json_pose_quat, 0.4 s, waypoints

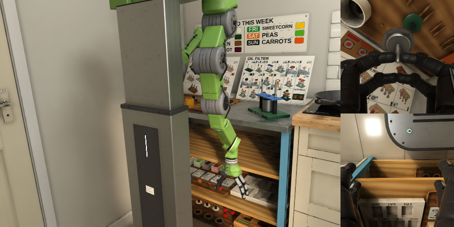R 211 -180 514, 0 0 -100, 0 100 0, 126, tips 18 -74 147, 18 74 147, -18 74 147, -18 -74 147. L 586 233 1038, 20 17 -96, -63 77 0, 3, tips 18 10 131, 18 -9 131, -18 -6 129, -18 6 130. Base. Camera -904 -747 1247, 74 62 -25, 63 -77 -6
{"right": {"position": [0.211, -0.180, 0.514], "rotation": [0.001, 0.000, -1.000, 0.001], "gripper": 0.126, "thumb": [0.018, -0.074, 0.147], "index": [0.018, 0.074, 0.147], "middle": [-0.018, 0.074, 0.147], "ring": [-0.018, -0.074, 0.147]}, "left": {"position": [0.586, 0.233, 1.038], "rotation": [0.126, -0.334, 0.933, 0.046], "gripper": 0.003, "thumb": [0.018, 0.010, 0.131], "index": [0.018, -0.009, 0.131], "middle": [-0.018, -0.006, 0.129], "ring": [-0.018, 0.006, 0.130]}, "base": [0.000, 0.000, 0.000]}

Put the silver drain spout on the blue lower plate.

{"right": {"position": [0.211, -0.181, 0.514], "rotation": [0.000, 0.000, -1.000, 0.000]}, "left": {"position": [0.548, 0.073, 1.070], "rotation": [0.125, -0.331, 0.935, 0.042], "gripper": 0.000, "thumb": [0.018, 0.003, 0.127], "index": [0.018, 0.002, 0.125], "middle": [-0.018, 0.003, 0.124], "ring": [-0.018, -0.002, 0.124]}}
